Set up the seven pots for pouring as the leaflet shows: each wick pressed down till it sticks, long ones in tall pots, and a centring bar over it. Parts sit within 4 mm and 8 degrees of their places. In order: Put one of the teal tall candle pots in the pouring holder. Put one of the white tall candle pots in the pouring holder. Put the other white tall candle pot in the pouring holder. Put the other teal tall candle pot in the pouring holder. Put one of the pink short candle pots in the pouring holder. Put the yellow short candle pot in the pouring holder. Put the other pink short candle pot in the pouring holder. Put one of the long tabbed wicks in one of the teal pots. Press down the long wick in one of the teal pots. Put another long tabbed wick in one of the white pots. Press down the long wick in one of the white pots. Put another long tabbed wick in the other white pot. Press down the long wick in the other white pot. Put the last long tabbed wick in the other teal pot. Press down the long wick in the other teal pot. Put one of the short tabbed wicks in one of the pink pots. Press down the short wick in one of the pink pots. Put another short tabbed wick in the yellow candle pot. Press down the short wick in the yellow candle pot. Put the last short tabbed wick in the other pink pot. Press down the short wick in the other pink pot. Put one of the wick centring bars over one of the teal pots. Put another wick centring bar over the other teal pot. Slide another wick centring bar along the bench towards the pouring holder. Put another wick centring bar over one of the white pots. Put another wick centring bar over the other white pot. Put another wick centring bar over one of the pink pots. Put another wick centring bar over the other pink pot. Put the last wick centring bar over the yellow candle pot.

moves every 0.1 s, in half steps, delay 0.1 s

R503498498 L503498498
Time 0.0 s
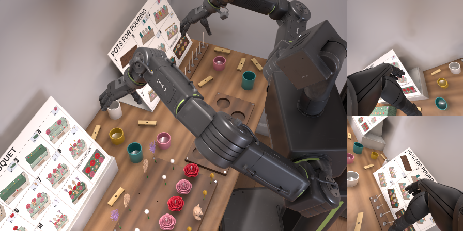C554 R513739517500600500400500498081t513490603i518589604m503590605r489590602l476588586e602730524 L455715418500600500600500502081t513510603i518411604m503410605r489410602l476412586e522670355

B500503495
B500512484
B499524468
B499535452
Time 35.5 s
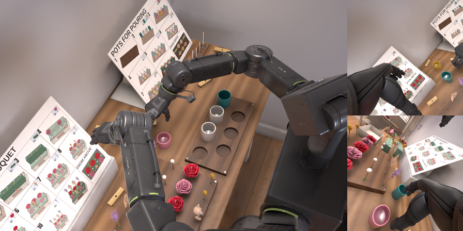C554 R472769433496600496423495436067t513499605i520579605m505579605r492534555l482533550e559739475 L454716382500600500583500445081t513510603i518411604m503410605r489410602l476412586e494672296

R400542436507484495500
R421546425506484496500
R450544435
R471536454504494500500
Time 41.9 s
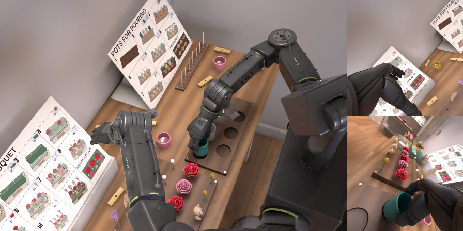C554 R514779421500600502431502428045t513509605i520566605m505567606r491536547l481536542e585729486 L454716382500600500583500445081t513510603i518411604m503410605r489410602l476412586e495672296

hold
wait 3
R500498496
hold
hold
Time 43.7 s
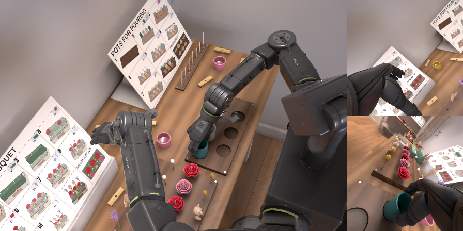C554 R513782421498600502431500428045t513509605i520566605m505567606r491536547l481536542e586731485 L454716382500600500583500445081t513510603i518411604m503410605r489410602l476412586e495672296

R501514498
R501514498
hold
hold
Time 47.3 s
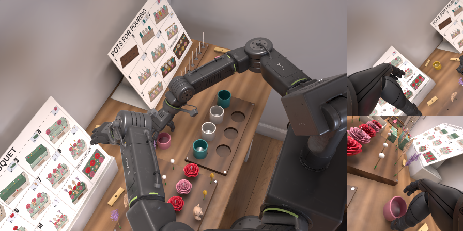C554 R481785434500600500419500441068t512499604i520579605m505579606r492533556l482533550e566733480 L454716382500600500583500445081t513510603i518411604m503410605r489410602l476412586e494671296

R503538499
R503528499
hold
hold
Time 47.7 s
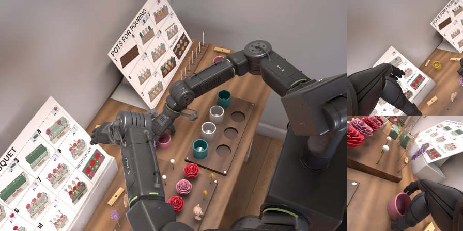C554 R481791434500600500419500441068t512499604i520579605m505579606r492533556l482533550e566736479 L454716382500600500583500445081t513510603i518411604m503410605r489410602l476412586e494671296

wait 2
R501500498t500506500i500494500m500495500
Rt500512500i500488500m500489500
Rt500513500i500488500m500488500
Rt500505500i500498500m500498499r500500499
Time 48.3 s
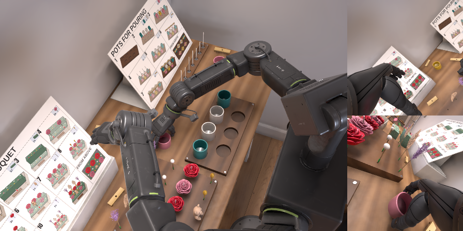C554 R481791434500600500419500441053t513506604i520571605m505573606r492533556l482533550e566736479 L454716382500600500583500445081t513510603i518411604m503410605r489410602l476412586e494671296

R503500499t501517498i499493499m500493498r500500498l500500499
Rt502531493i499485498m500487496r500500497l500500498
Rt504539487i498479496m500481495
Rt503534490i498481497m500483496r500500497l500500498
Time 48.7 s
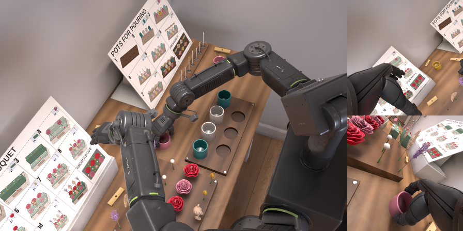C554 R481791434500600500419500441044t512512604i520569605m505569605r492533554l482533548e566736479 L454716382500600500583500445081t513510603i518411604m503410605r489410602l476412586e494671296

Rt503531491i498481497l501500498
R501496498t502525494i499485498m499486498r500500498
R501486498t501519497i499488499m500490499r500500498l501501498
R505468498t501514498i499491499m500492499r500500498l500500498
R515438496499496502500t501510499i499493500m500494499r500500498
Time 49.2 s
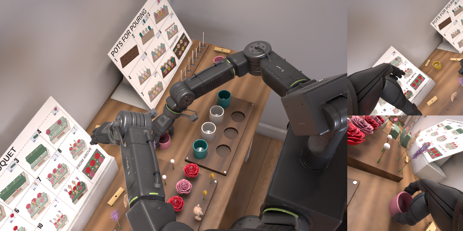C554 R481790434500600500419500441044t512511605i520568605m505569605r492533550l483534545e566735479 L454716382500600500583500445081t513510603i518411604m503410605r489410602l476412586e494671296

R532414494499492502500t501508499i499495500m500496499r500501498l500500498
R559406485500484500500t501507499m500497499l500501499
R586414480502476501500t501510499m500496499
R608434476503470499500t501515498i499492499m500493499r500501500
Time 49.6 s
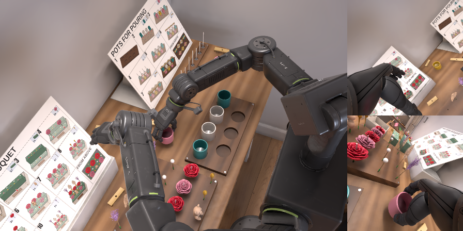C554 R487777433499600500423500437046t513510604i520568606m505569605r492534549l482534544e572730482 L454716382500600500583500445081t513510603i518411604m503410605r489410602l476412586e495671296

R623452474503466499500t501521496i499489498m500490498r500501499e578470523
R631462471501464498500t501522496l500501499
R632468470500462500500t501521496
R632478470501462498500t501519497i499490499m500491499r499501499
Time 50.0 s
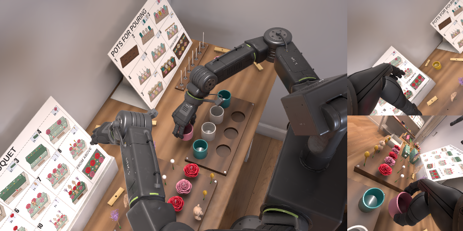C554 R507769429499600502436500423044t513511604i520567605m505568605r492535548l482535543e586725486 L454716382500600500583500445081t513510603i518411604m503410605r489410602l476412586e495672296

R628492472501464498500t501518497i499491499m500492498
R614518474501468498500t501516498m500493499
R598546478499472497500t501515498i499492499
R572572482499480497500t501514498i499493499m500494499
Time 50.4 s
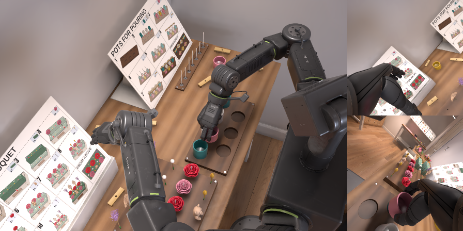C554 R527769424498600502452501412045t513511604i520568605m505568605r491536547l482535543e599725486 L454715382500600500583500445081t513510603i518411604m503410605r489410602l476412586e495672296

R547584488498486499500
R526576493
R513558496
R505532498t501515498
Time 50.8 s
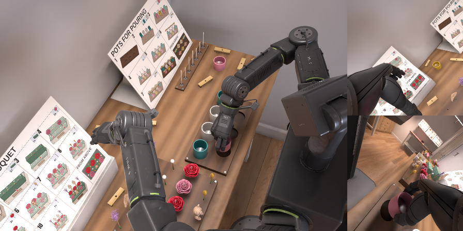C554 R534782423498600501459500409045t513511604i520568605m505569605r491536547l482535543e603728486 L454716382500600500583500445081t513510603i518411604m503410605r489410602l476412586e495672296

R504514497
hold
hold
hold
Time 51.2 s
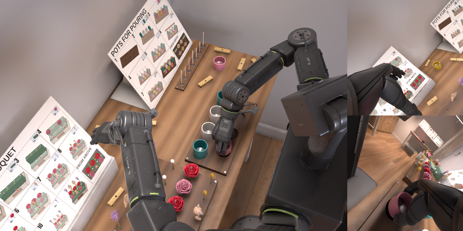C554 R535785423498600501459500409045t513511604i520568605m505569605r491536547l482535543e603729486 L454715382500600500583500445081t513510603i518411604m503410605r489410602l476412586e495672296

R502502501
R502506501
R502510501
R501512498
R501514498
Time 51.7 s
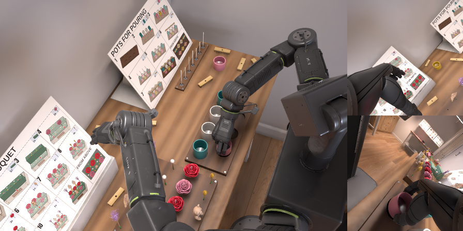C554 R535786423498600501459500409045t513511604i520568605m505569605r491536547l482535543e603729486 L454715382500600500583500445081t513510603i518411604m503410605r489410602l476412586e495672296

R501516498
R501516498
R501514498
R501510498
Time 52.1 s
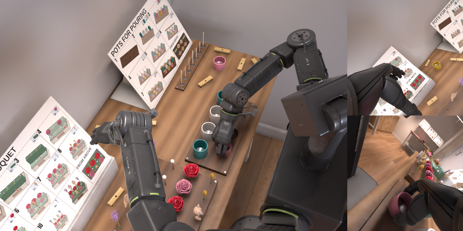C554 R535789423498600501459500409045t513511604i520568605m505569605r491536547l482535543e602730486 L454716382500600500583500445081t513510603i518411604m503410605r489410602l476412586e495672296

hold
hold
hold
Rt501511499i499494500m500495499
R501500498t500504500i500498500m500498500
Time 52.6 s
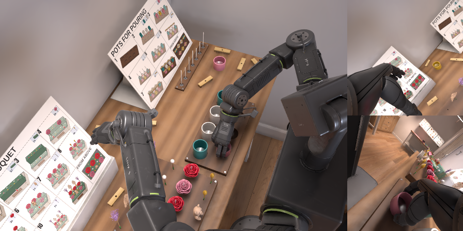C554 R535790423498600501459500409045t513511604i520568605m505569605r491536547l482535543e602730486 L454716382500600500583500445081t513510603i518411604m503410605r489410602l476412586e495672296

Rt500499500i500501500m500501500
Rt500499500i500501500
Rt500498500i500502500m500502500
R503498499t500498500i500503500m500503500
R503484499t500494500i500506500m500506500r500499501l500499501
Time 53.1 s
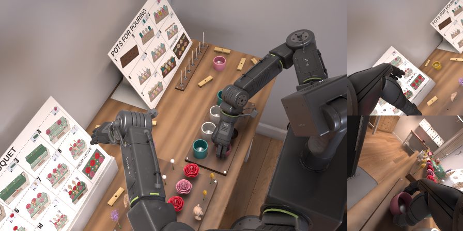C554 R535790423498600501459500409050t513508605i520570605m505571605r491536547l482535543e602731486 L454716382500600500583500445081t513510603i518411604m503410605r489410602l476412586e495672296

R500464500t500491500i500509500m500509500r500499504l500500502e497480501
R489430499500504500500m500507500r500499503l500499503e496474503
R474404503500508500500r500499506l501498504
R442400509500518500500m500501500l501498504
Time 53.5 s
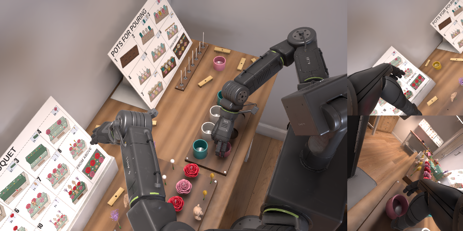C554 R533781423498600501458500409067t512500605i521579605m505579605r491534551l482534546e602727486 L454715382500600500583500445081t513510603i518411604m503410605r489410602l476412586e494671296

R411416513500528500500l500500502
R384450518498536499500i499500500r500500502l500500501
R367480520498540499500l500500501
R361504522500544500500e398512489
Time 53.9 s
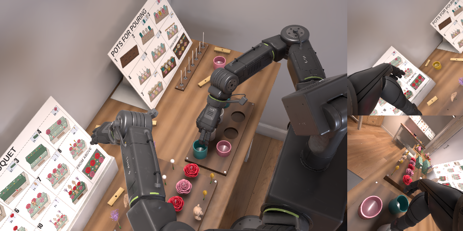C554 R516771426500600501442500418068t512499605i520579605m505579605r491534555l482533548e590726486 L454716382500600500583500445081t513510603i518411604m503410605r489410602l476412586e494671296

R359516523500544500500l500500501e398510485
R359522523502544501500e399512478
R359524523502544501500l501500501e400514472
R359522523501544503500e401514466
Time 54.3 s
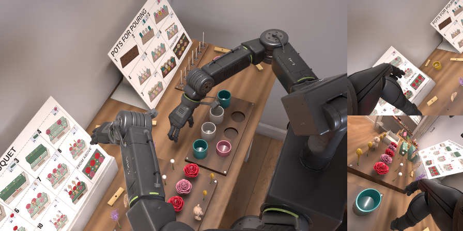C554 R492774430501600501424501435068t512499605i520579605m505579605r491534555l482533549e573728483 L454715382500600500583500445081t513510603i518411604m503410605r489410602l476412586e494671296

R359524523501544503500e403514461
R359524523501544503500e403514453
R359524523501546503500e396510444
R359522523502546501500
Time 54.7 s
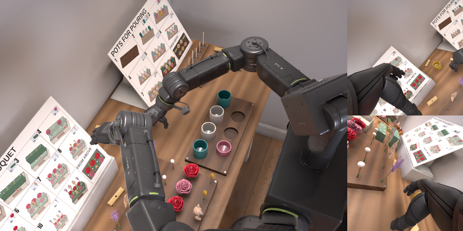C554 R469777434501600500410501456068t512499605i520579605m505579605r491534555l482533550e557730476 L454716382500600500583500445081t513510603i518411604m503410605r489410602l476412586e495671296

R360522524502544501500
R363524523502542501500
R373524521503540504500
R402524516503532504500
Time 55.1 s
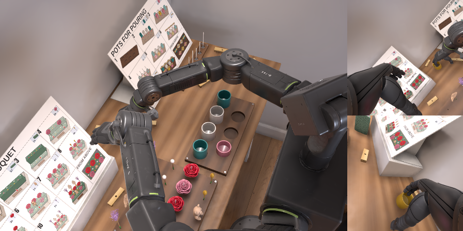C554 R445781438502600499402502479068t512499605i520579605m505579605r491534555l482533550e540732462 L454716382500600500583500445081t513510603i518411604m503410605r489410602l476412586e495671296

R436522511503522504500
R468516506
R487510503501506503500
hold
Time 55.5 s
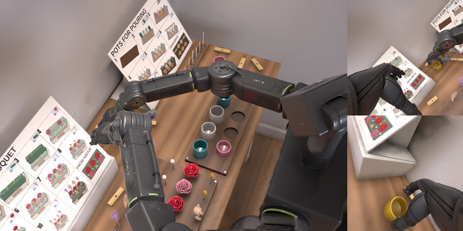C554 R437784439501600500401501489068t512499605i520579605m505579605r491534555l482533550e533733454 L454716382500600500583500445081t513510603i518411604m503410605r489410602l476412586e495671296

hold
hold
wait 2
R504498502
hold
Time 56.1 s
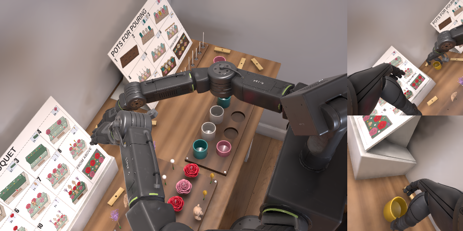C554 R437784440501600500401501489068t512499605i520579605m505579605r491534555l482533550e533733454 L454716382500600500583500445081t513510603i518411604m503410605r489410602l476412586e495671296

R504498502
hold
hold
R504510500
R506522501502500501500
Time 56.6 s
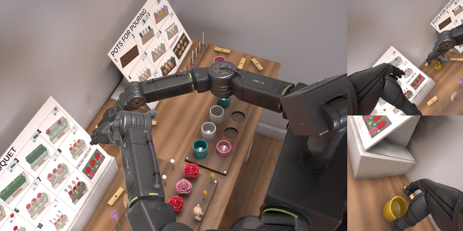C554 R437785440501600500401501489068t512499605i520579605m505579605r491534555l482533550e533733454 L454716382500600500583500445081t513510603i518411604m503410605r489410602l476412586e495671296

R506532501
R504534502
R503526499
R503514499
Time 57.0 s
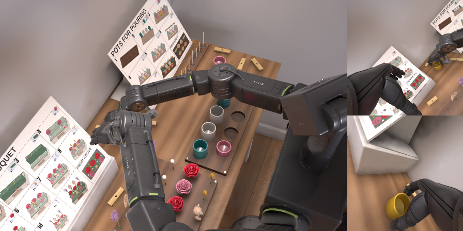C554 R437790440501600500401501489068t512499605i520579605m505579605r491534555l482533550e534736453 L454716382500600500583500445081t513510603i518411604m503410605r489410602l476412586e495671296

hold
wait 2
R503500499t500505500i500494500m500495500
Rt500511500i500489500m500489500
Rt500512500i500488500m500488500
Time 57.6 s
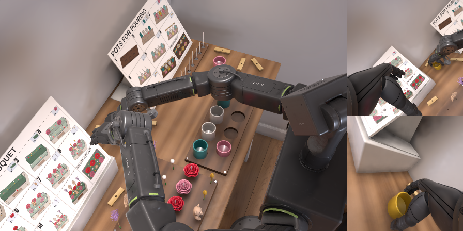C554 R437791440500600500401500489063t513501605i520576605m505577605r491534555l482533550e533737453 L454716382500600500583500445081t513510603i518411604m503410605r489410602l476412586e495671296

Rt500503500i500499500m500498500
Rt501515499i500493500m500493499r500500499l500500499
Rt502530494i499486498m500487497r500500497l500500498
Rt503540487i499479496m499480494
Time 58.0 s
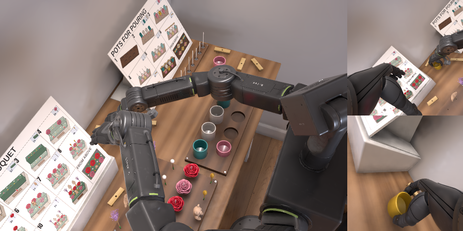C554 R437791440500600500401500489046t513510605i520569606m505569605r491534555l482533549e533737453 L454716382500600500583500445081t513510603i518411604m503410605r489410602l476412586e495671296

Rt503536488m499482494l501500498
Rt503533490i498480496m500481495r500500498l501500498
R504496500t503527493i498483497m500485496r500500498
R509484500t502520496i499487498m500489498r500500498l500500498
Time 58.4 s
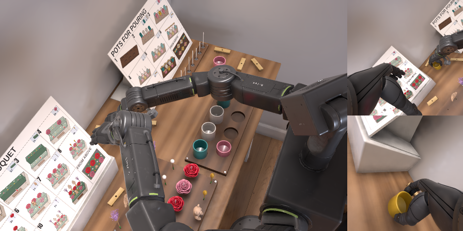C554 R437791440500600500401500489044t512512604i520568605m505568605r491534552l483533547e534737453 L454716382500600500583500445081t513510603i518411604m503410605r489410602l476412586e495671296

R521472499500498500500t502514498i499491499m500493499r500500498l500500498
R554462500500490500500t502508500i499494500m500496500r500500498e539478555
R591460501500482500500t502506500i499496500m500497500r500501498l500501498e570478584
R623462501500478500500t501506500r500501499l500501499e594478598
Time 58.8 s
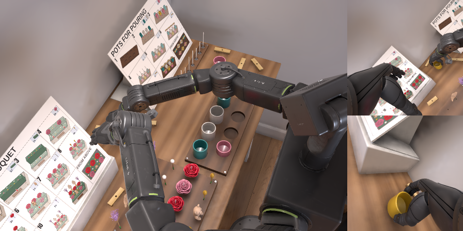C554 R441787440500600501401500487046t513509605i520568605m505568605r492534550l482533545e539734461 L454716382500600500583500445081t513510603i518411604m503410605r489410602l476412586e495671296

R640466503500474500500t500510499i499495499r500502500l500501500e609486595
R645466501500474500500t500516498i499492499m500494499e608482583
R645466501499472497500t501523496i499488499m500490498r500501500
R646466499499472497500t502525495i499487498m500489497r500501499l500501499
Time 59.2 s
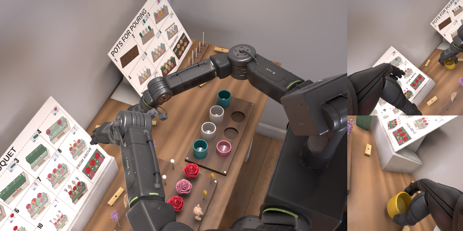C554 R463781441499600502404499473045t512510605i520568605m505568605r492535549l482534544e558731476 L454715382500600500583500445081t513510603i518411604m503410605r489410602l476412586e495672296

R646466499499472497500t502524495r500501498
R646466499499472497500t502521496i499489498m500490497
R645466501501472498500t502518497i499490499m500492498l500500499
R645466501501472498500t502517498i499491499m500493499
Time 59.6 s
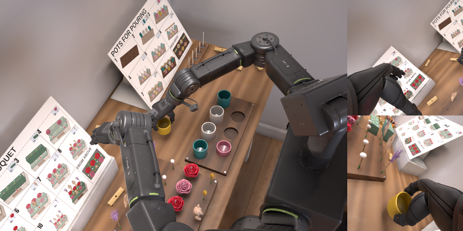C554 R487776441499600502409499458044t512510604i520567605m505567605r492536548l482535543e578728484 L454715382500600500583500445081t513510603i518411604m503410605r489410602l476412586e495672296

R646466499499472497500t501515498i499492499m501494499
R646466499499472497500t501514498
R646466499499472497500i499492499
R643472500501472498500m500494499
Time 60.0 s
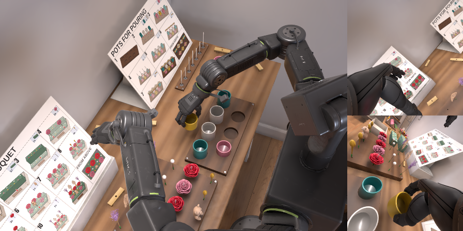C554 R511770441498600502417500444045t513510604i520568605m506567605r492536547l482535543e600724486 L454715382500600500583500445081t513510603i518411604m503410605r489410602l476412586e495672296

R641480499501474498500
R630506500501476498500t501516498
R614534499499478497500
R586566498499482497500
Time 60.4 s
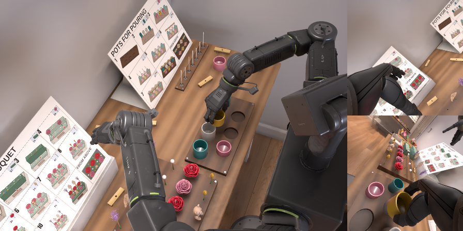C554 R536769442498600503427500432045t513510604i520568605m505568605r492536547l482535543e622720482 L454715382500600500583500445081t513510603i518411604m503410605r489410602l476412586e494672296

R559584498
R532580498
R516564499500498500500
R505538498500498500500
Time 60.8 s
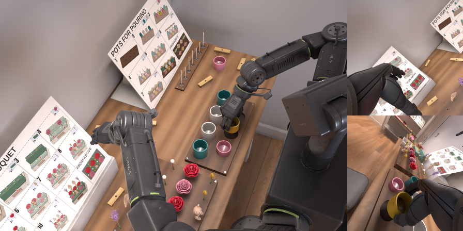C554 R543781442499600502430500429045t513510604i520568605m505568605r492536547l482535543e627719480 L454716382500600500583500445081t513510603i518411604m503410605r489410602l476412586e494672296

hold
hold
hold
hold
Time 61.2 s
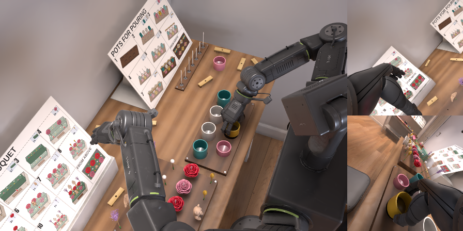C554 R543785442499600502431500428045t513510604i520568605m505568605r492536547l482535543e626720480 L454716382500600500583500445081t513510603i518411604m503410605r489410602l476412586e494672296

hold
hold
R500498496
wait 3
R501498498
hold
hold
R498502499
R496506498
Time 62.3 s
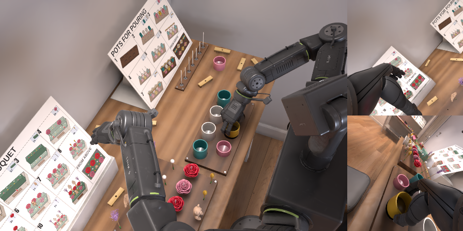C554 R543785442499600502431500428045t513510604i520568605m505568605r492536547l482535543e626720480 L454716382500600500583500445081t513510603i518411604m503410605r489410602l476412586e494672296

R496510498
R499512497
R501514498
R503516499
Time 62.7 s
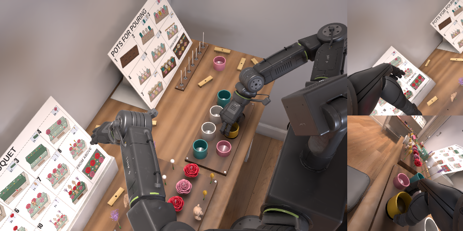C554 R542787442499600502431500428045t513510604i520568605m505568605r492536547l482535543e624720481 L454716382500600500583500445081t513510603i518411604m503410605r489410602l476412586e494672296

R501516498
R501514498
hold
R501504498
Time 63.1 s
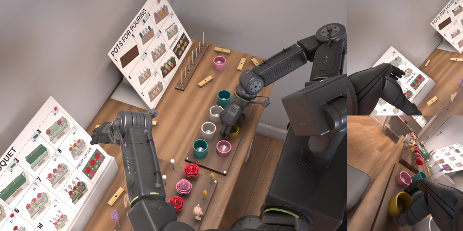C554 R542790442499600502431500428045t513510604i520568605m505568605r492536547l482535543e624721481 L454715382500600500583500445081t513510603i518411604m503410605r489410602l476412586e494672296

hold
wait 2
R501500498t501513499i499493500m500495499
Rt500504500i500498500m500498500
Rt500499500i500501500m500501500
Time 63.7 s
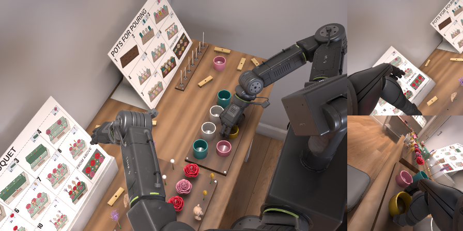C554 R542790442499600502431500428047t513509605i520568605m505568606r492536547l482535543e623721481 L454715382500600500583500445081t513510603i518411604m503410605r489410602l476412586e494672296

Rt500499500i500501500
Rt500498500i500502500m500502500
R501498498t500498500i500503500m500503500
R501486498t500495500i500506500m500506500r500499501l500500501
R503468499t500492500i500509500m500509500r500500503
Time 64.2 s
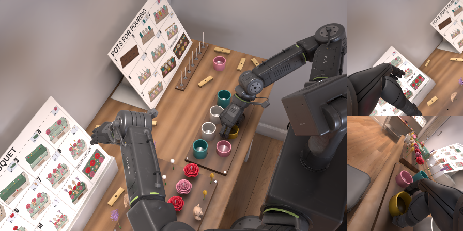C554 R542790442499600502431500428053t513506604i520572605m505572605r492536547l481535543e623721481 L454716382500600500583500445081t513510603i518411604m503410605r489410602l476412586e494672296

R504436506500502500500r500498505l501498504
R504412515500504500500r500499503l501497504
R506402541500510500500r500497504l501498504e543482481
R510410570500516500500r500499503l500500503e547488477
